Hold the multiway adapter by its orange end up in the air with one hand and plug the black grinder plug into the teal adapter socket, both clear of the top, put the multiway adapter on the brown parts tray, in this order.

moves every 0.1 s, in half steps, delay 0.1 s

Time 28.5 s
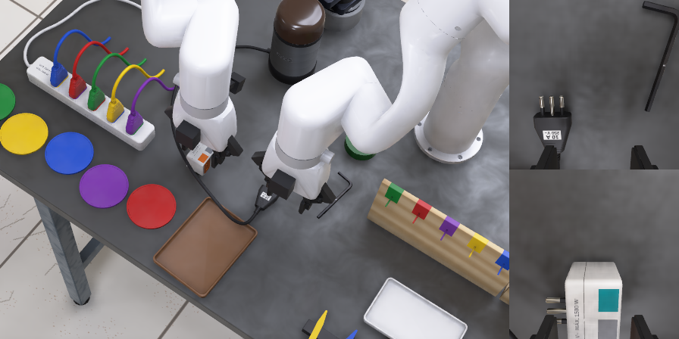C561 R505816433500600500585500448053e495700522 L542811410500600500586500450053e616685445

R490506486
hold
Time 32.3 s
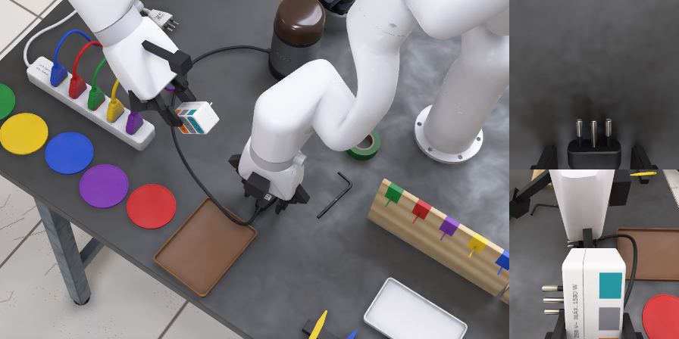C561 R496792437557571459442499418034e490689543 L533823415500600500587500451053e596688448

hold
hold
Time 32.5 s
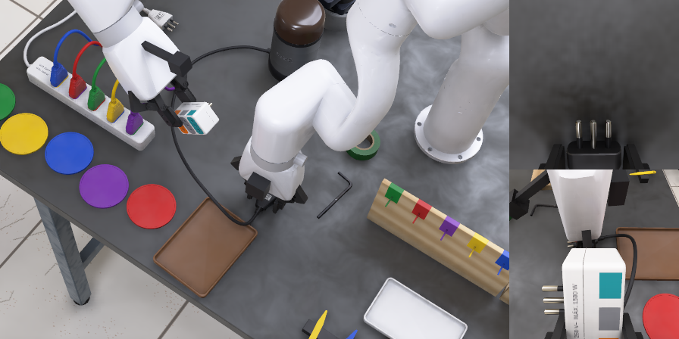C561 R496792437558571459442500419034e490689543 L533823415500600501587500451043e596688448

hold
hold
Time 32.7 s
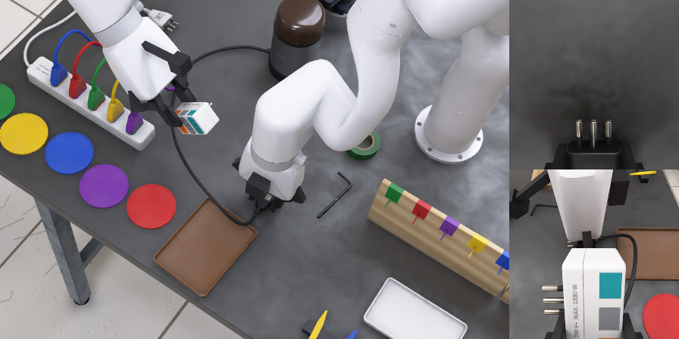C561 R496792437558571459442500419034e490689543 L533823415500600500587500451035e596688448

hold
hold
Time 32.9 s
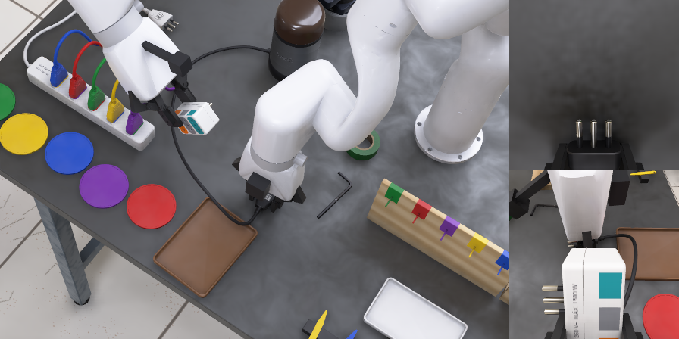C561 R496792437557571459442500419034e490689543 L533823415500600500587500451035e596688448

hold
L500492500
L500478500
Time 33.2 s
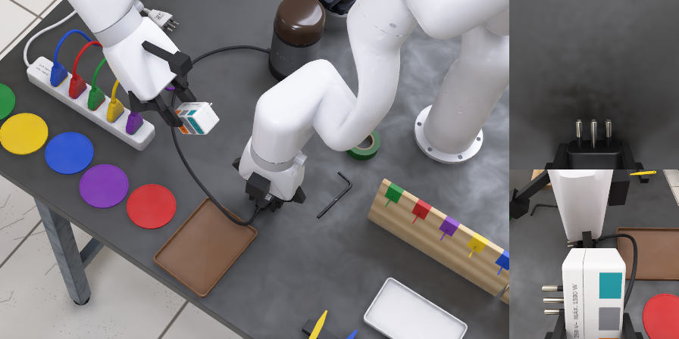C561 R496792437557571459442500419034e490689543 L533823415500600501587500451035e596688448

L498454498
L494434494502500504500
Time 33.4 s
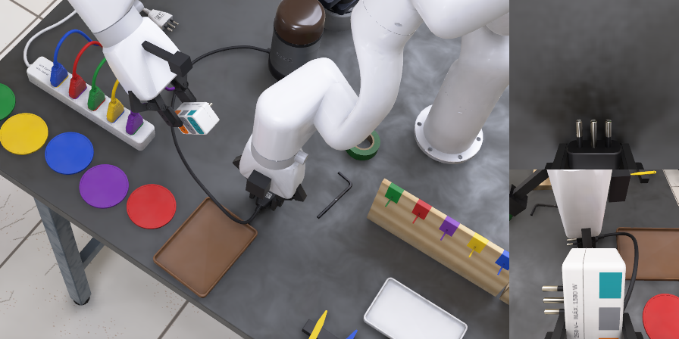C561 R496792437558571459442500419034e490689543 L533821415500600500587501451035e598687448

R504500492 L478420480510504516500
R508502484 L464418466518506526500
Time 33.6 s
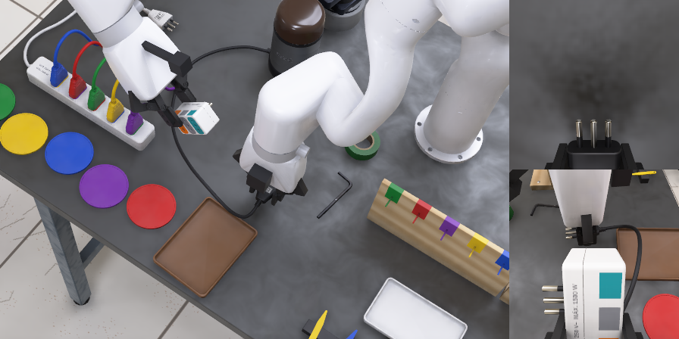C561 R496792437558571459442500419034e490689543 L533816415499600500587501451035e604686447

R514504476 L460430460522506530500
R514506476 L464446464520504528500
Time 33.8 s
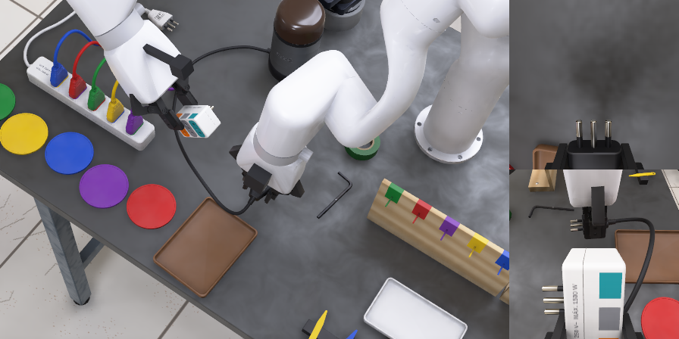C561 R497793435558571459442500418034e489690542 L528806411488599508585514449035e610685446

R514504472 L468456470518504526500
R514504474 L468456470516506526500e518502472
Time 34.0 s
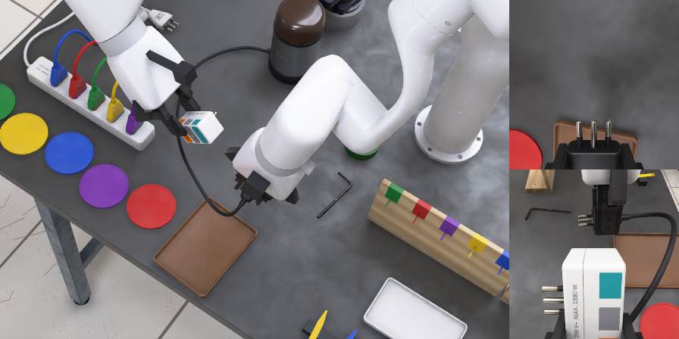C561 R498793433558571459442500418034e489690540 L525802408480597514583525449035e612685445

R516504474 L468458470514506524500e538508440
R514504476 L474472472516504520500e544516418
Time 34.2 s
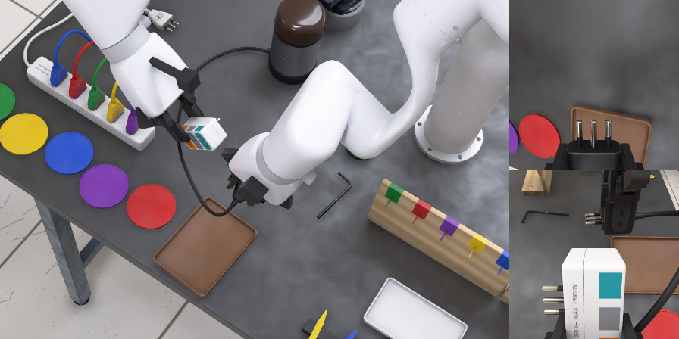C561 R499793431558571459442500418034e489691538 L523798406474595518580532449035e613686444

R512504476 L478482476516502520500e540520418
R510504476 L478482474514502520500e540526420
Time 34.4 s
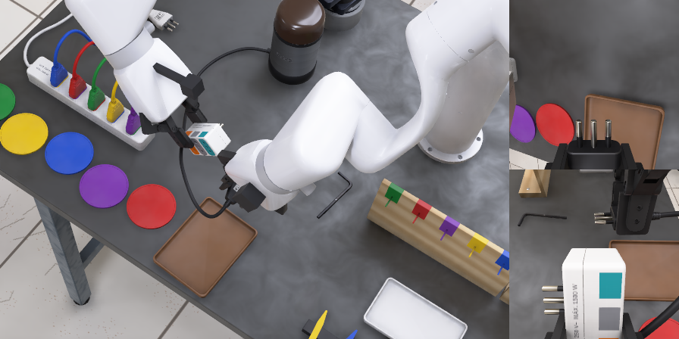C561 R501794428558571459442500418034e489692537 L519794403467591525576542450035e617687437

R512504476 L474478472514504522500e544534418
R518506466 L464480464518506528500e556562384
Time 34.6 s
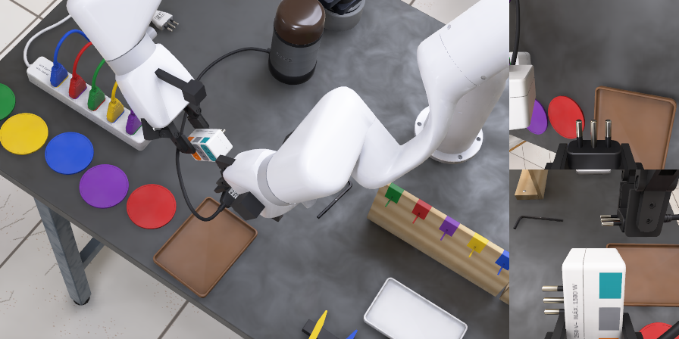C561 R502794426558571459442500418034e488693535 L517793401461587529572549451035e621689429

R524508454 L456488454526506536500e564598354
R530510446 L462498458524504532500e554600372
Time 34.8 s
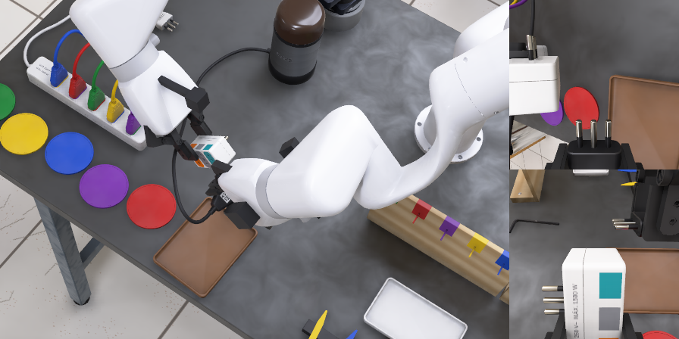C561 R503795423557571459442500419034e488694533 L515791398456583534568556452035e626694419

R526508450498502500500 L472502474516504524500e534576418
R520506462 L486498492506502512500e516538464
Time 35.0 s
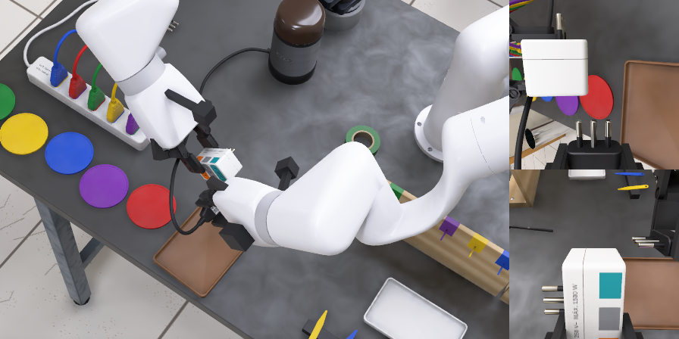C561 R506796418558571459442500418034e488696529 L511791393447574542560567457035e631704405

R512502478 L496498494
R504500490
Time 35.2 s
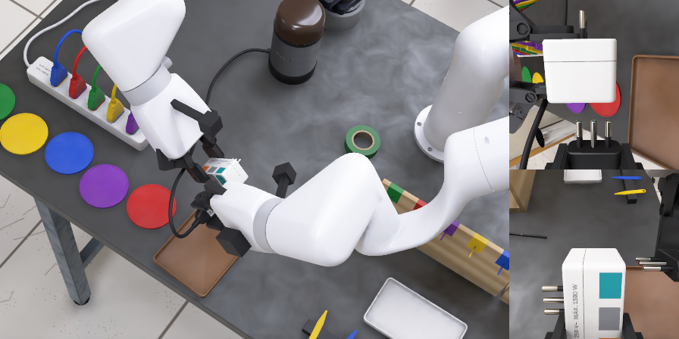C561 R509797414557571458442500419034e488698526 L509791392444570544556571458035e633709401

R502500496
hold
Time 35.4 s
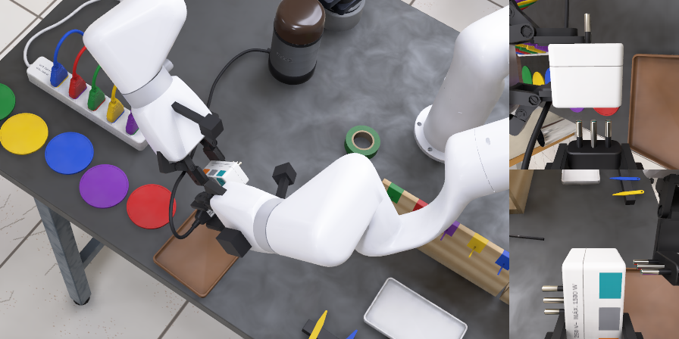C561 R509797413557571458442500419034e488699525 L509791392444570544556571458035e634709401

hold
R498500500
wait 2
R498500500
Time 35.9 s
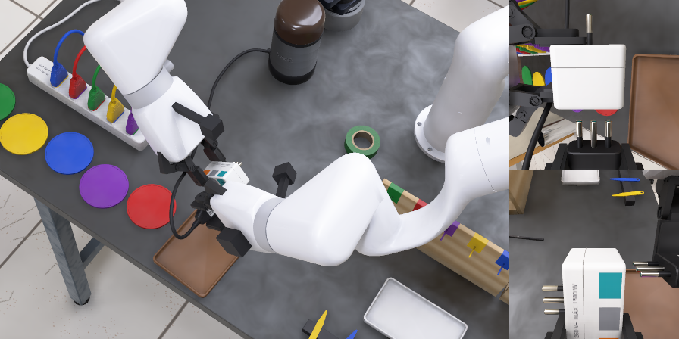C561 R509797413557571458442499419034e488699525 L509791392444570544556571458035e634709401

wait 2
L500500506
L500500510500502502500e508510494
